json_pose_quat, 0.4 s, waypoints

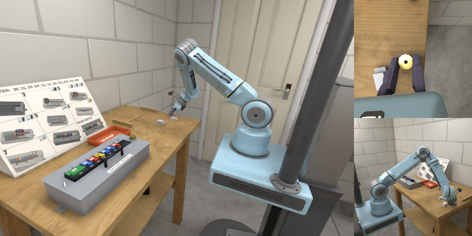R 559 -260 926, 60 14 -79, 23 -97 0, 25. Camera 104 747 1325, 35 -86 -37, -91 -40 6
{"arm": {"position": [0.559, -0.260, 0.926], "rotation": [0.039, -0.939, -0.109, -0.323], "gripper": 0.025}}

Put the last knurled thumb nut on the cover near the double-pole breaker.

{"arm": {"position": [0.559, -0.251, 0.997], "rotation": [0.042, -0.938, -0.117, -0.322], "gripper": 0.000}}
